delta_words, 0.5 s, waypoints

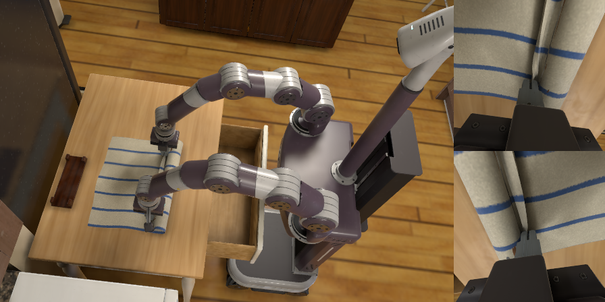R -100 1327 750, -4 100 0, -99 -4 12, 2. L -130 1327 496, -4 100 1, 99 4 -12, 2. Base. Camera 2235, 9 86 50, 99 -10 0

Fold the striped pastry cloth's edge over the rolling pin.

R right 88 down 1 near 10 tipright 2 close 1 L right 88 down 1 near 11 tipright 1 open 2 B500500500
